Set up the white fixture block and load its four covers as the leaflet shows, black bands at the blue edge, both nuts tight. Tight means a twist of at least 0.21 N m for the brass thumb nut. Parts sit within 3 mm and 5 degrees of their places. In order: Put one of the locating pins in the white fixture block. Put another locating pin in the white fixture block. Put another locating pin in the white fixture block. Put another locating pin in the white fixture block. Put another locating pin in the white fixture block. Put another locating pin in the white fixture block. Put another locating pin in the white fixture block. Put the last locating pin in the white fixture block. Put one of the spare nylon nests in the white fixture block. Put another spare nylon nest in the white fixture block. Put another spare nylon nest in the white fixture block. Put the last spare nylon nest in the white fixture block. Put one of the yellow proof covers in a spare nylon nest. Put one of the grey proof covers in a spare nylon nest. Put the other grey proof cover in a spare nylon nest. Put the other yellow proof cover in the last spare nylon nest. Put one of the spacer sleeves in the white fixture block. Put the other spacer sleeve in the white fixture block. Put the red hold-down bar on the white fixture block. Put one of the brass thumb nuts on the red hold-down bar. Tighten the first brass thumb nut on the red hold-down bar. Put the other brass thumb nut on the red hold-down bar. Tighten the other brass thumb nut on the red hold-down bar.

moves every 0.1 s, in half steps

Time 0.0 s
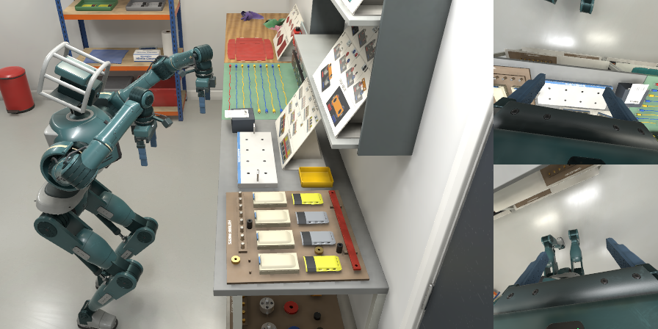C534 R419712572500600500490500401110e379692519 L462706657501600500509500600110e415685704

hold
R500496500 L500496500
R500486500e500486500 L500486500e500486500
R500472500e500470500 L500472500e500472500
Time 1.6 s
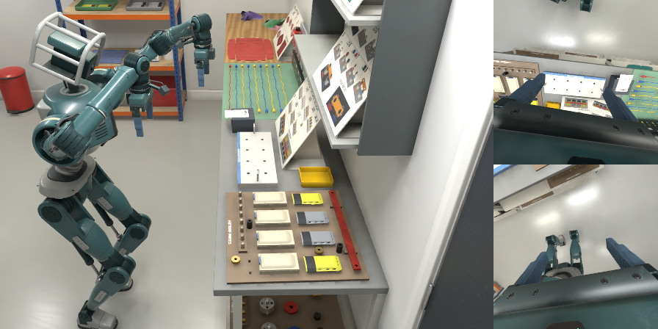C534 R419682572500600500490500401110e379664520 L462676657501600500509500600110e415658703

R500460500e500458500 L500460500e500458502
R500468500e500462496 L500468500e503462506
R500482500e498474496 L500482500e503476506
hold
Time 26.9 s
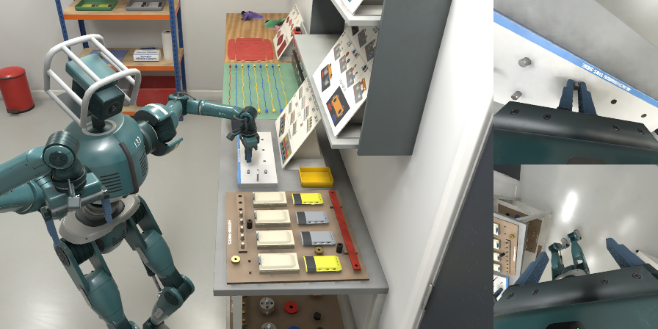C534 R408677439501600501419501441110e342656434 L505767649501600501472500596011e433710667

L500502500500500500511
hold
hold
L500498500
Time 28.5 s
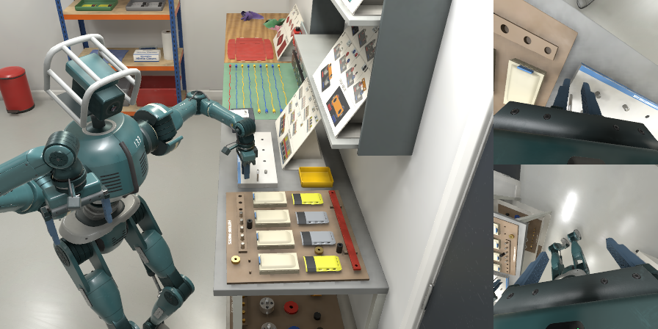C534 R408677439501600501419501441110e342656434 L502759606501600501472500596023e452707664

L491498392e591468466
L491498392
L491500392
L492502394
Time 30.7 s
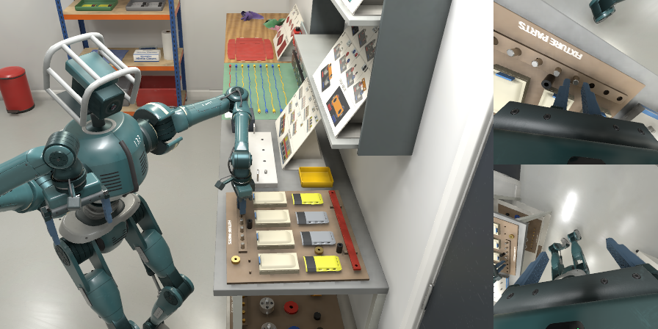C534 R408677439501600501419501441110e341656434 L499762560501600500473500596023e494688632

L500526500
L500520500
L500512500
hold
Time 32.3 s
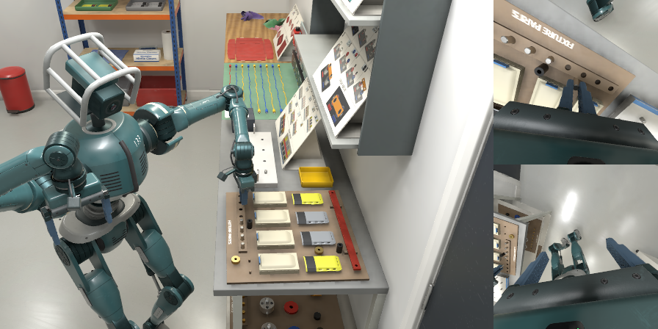C534 R408677439501600501419501441110e341656434 L502757569501600499472501596011e487690642

L529466600502496500500
L530472604
L530474606502498500500
L530476606502498500500e431542542
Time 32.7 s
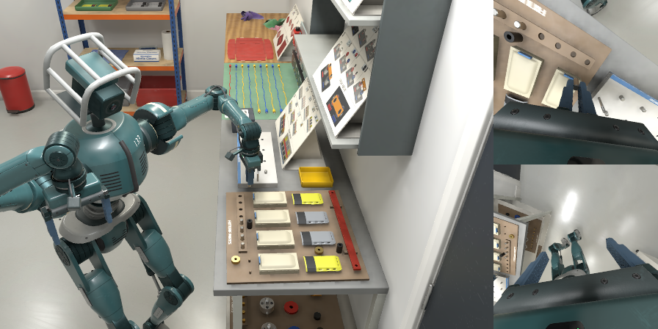C534 R408677439501600501419501441110e341656434 L506751587501600499470501595011e471697656

L532478606502496500500
L532478606
L530480606502496500500
L530482606
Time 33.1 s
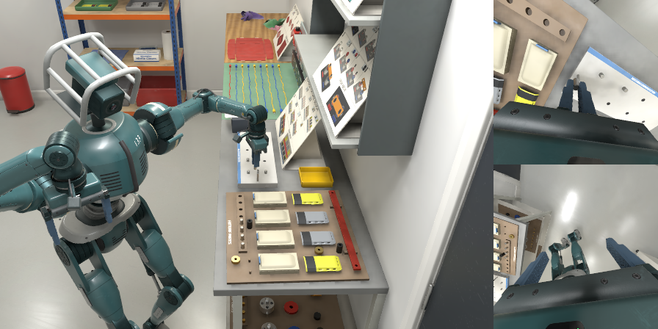C534 R408677439501600501419501441110e341656434 L513745612500600499468501595011e459704662

L532486604502496500500
L532494602e468490514
L530506602502498498500e475484511
L529518598502498498500
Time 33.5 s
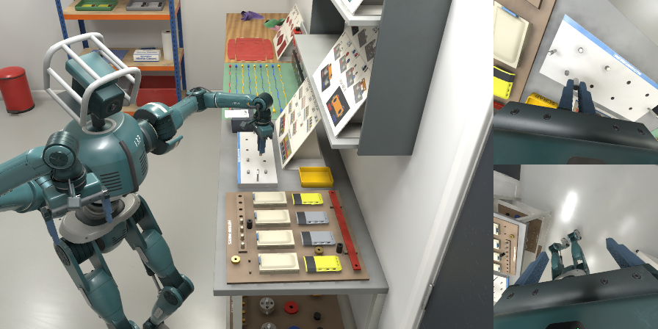C534 R408677439501600501419501441110e341656434 L519744633500600500466500594011e452703664

L524538585500496498500
L520558569
L515566546
L509564525502500500500e498506500
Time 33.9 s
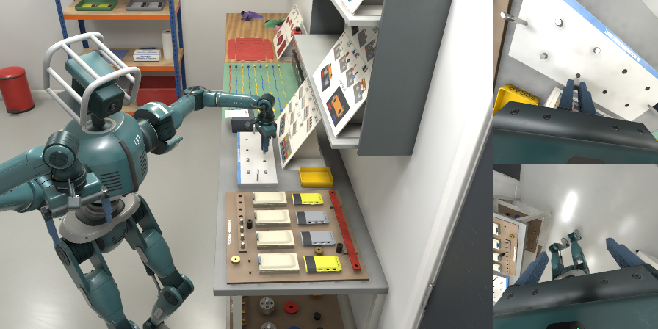C534 R408677439501600501419501441110e341655434 L523755648500600500464500593011e450702665

L503548510
L502530502
L500514500
hold
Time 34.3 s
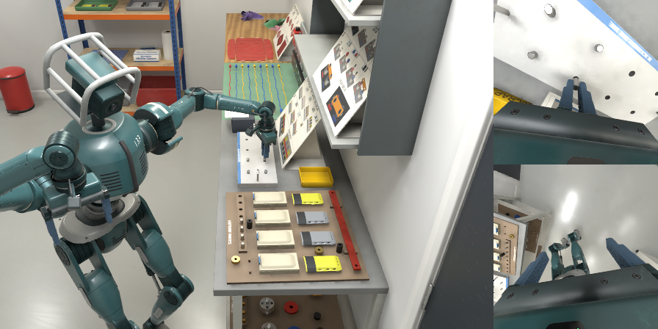C534 R408677439501600501419501441110e341656434 L523762650500600500464500593011e450703665

hold
hold
L500506500
L500512500
L500518500
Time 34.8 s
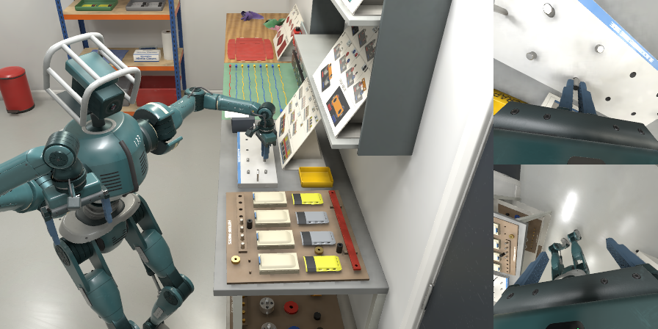C534 R408677439501600501419501441110e341656434 L523763649500600500464500593011e450703665

L500520500
L500520500
L500516500
L500510500
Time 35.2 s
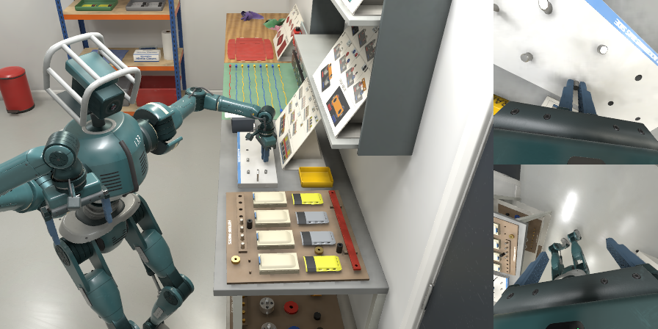C534 R408677439501600501419501441110e341656434 L523767649500600500464500593011e451703665

hold
hold
hold
L500504500500498500515
L500504500500498500511
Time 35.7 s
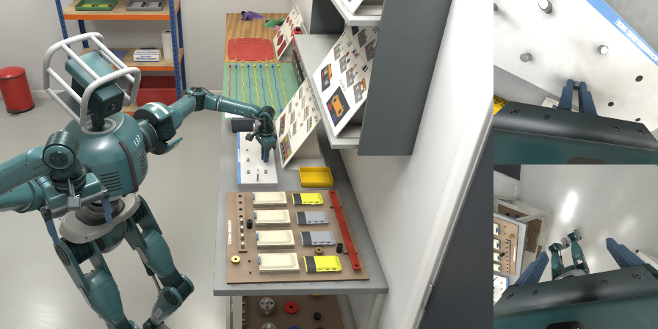C534 R408677439501600501419501441110e341656434 L523767649500600500464500593017e451703665

L500502500500500500500
hold
L500492498
L500480500
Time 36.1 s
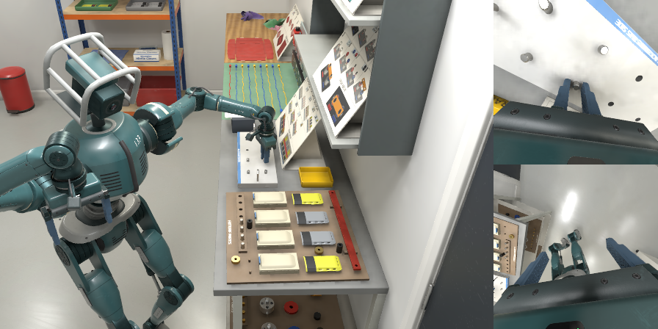C534 R408677439501600501419501441110e341656434 L523767649500600500464500593022e451703665

L499458494e494504501
L496434483e494504501
L491426461
L484434432
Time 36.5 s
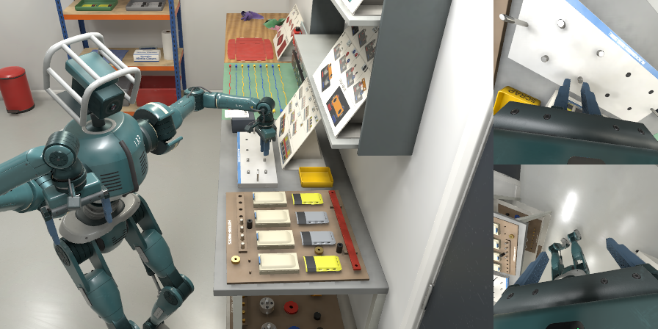C534 R408677439501600501419501441110e341656434 L522754644500600500464500593022e450703665

L477454407
L474474396e519500494
L472490392500500500504e529500489
L473502390e534496488
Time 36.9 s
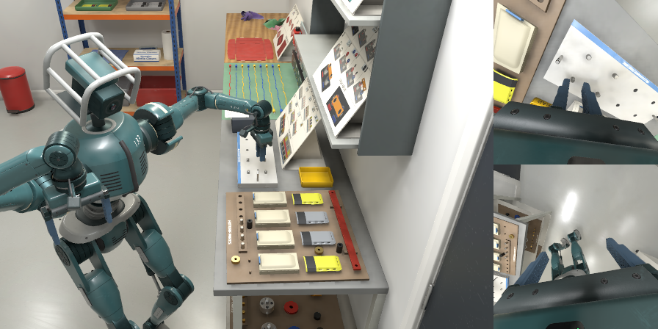C534 R408677439501600501419501441110e341656434 L517749622501600501464499593026e454702664

L471510388
L473512390498500502497
L472516392
L473516390
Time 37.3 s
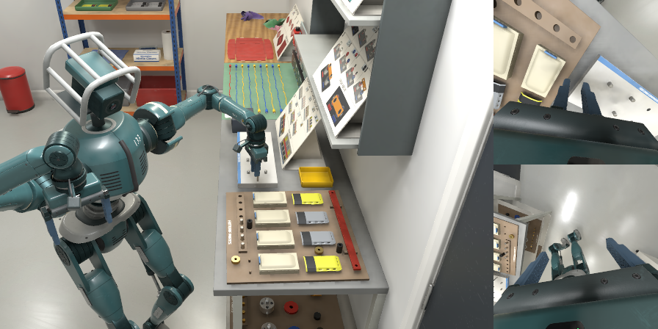C534 R408677439501600501419501441110e341655434 L511751599500600501464499593023e464698660

L473514390
L473514390
L472516392
L474518394
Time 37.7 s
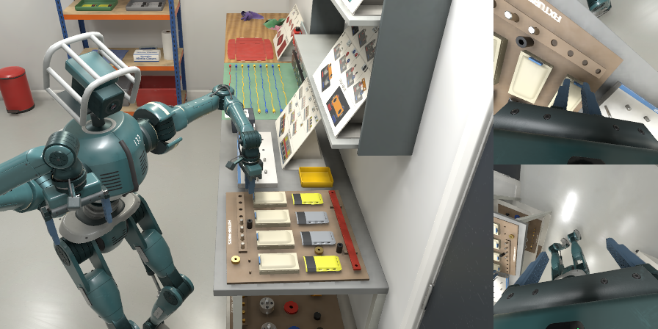C534 R408677439501600501419501441110e341655434 L506754577500600501464499593023e480693649

L474518396
L476518398e566480417
L478520409498500500504e556482418
L481522423e543488426
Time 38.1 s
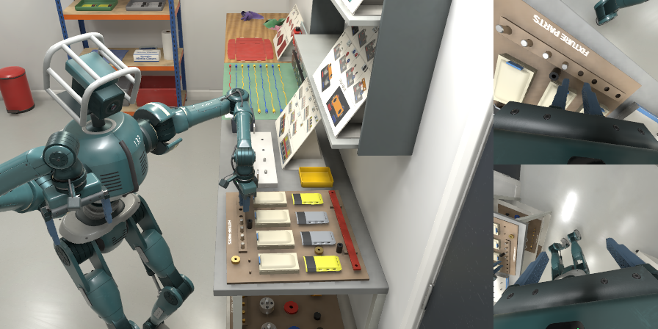C534 R408677439501600501419501441110e341656434 L501758557500600500464500593027e494689632

L486522444
L492520467498500500497
L496514483
hold
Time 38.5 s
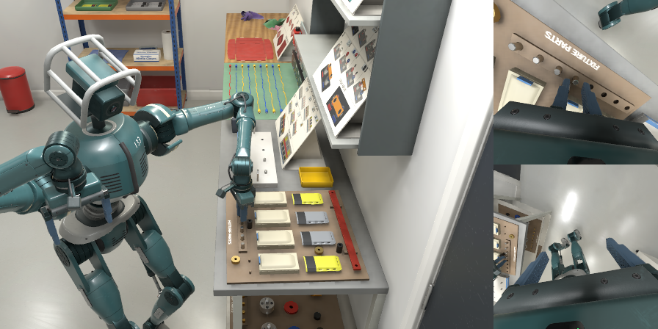C534 R408677439501600501419501441110e342656434 L499762550500600500464500593024e499689623

hold
hold
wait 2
L500510500
L500520500
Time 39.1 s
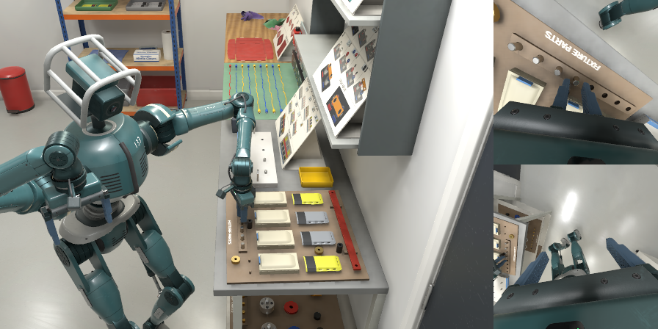C534 R408677439501600501419501441110e342656434 L500763550501600499464501593024e499689623

L500526500
L500522500
L500512500500502498500
hold
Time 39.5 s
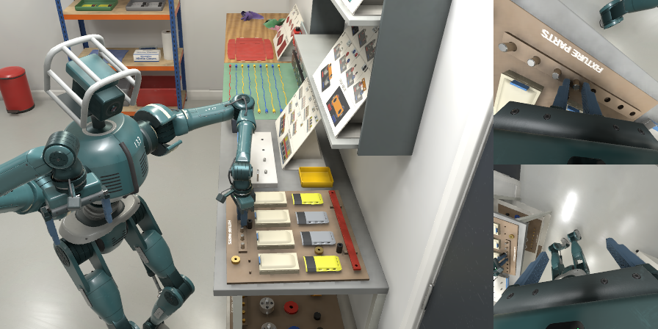C534 R408677439501600501419501441110e342656434 L500767550501600500464501593024e499690622

hold
L500500502500500500476
hold
L500500500
